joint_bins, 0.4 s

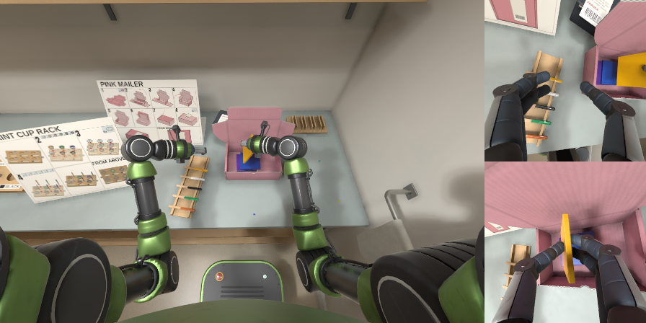R joints -10 4 113 48 -72 96, 587 -33 145, 57 23 -79, 0 -96 -27, 3, tips 0 -8 145, 12 13 147, -12 11 147. L joints 12 2 123 56 -98 94, 533 183 166, 47 -18 -86, 1 -98 21, 45, tips 0 32 145, 12 -31 146, -12 -30 146. Torso joints 629. Base. Head 0 58. Camera 102 2 800, 53 0 -85, 0 -100 0

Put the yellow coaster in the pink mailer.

137 122 108 157 141 101 0 128 128 128 128 128 128 128 128 128 128 128 128 128 128 128 92 128 128 128 128 128 128 128 128 128 128 128 128 128 128 128
